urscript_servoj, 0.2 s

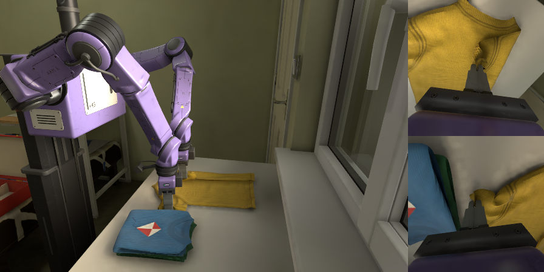R joints 118 14 27 113 -66 -36 67, 409 -140 775, 0 0 -100, -28 96 0, 4. L joints 111 1 43 100 -55 -61 107, 411 39 798, 0 17 -99, -15 97 17, 3. Torso joints 742. Base. Camera 651 -794 1258, -18 93 -33, 98 19 1
servoj([2.0524, 0.2460, 0.4659, 1.9670, -1.1509, -0.6286, 1.1640]) # right
rq_move(245) # right
servoj([1.9438, 0.0126, 0.7432, 1.7490, -0.9537, -1.0679, 1.8665]) # left
rq_move(247) # left
set_torso([0.742])
set_base([0.000, 0.000, 0.0000])

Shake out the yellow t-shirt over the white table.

servoj([2.0491, 0.2452, 0.4650, 1.9640, -1.1523, -0.6275, 1.1636]) # right
rq_move(255) # right
servoj([1.9379, 0.0160, 0.7451, 1.7670, -0.9758, -1.0651, 1.8199]) # left
rq_move(254) # left
set_base([0.000, 0.000, 0.0003])
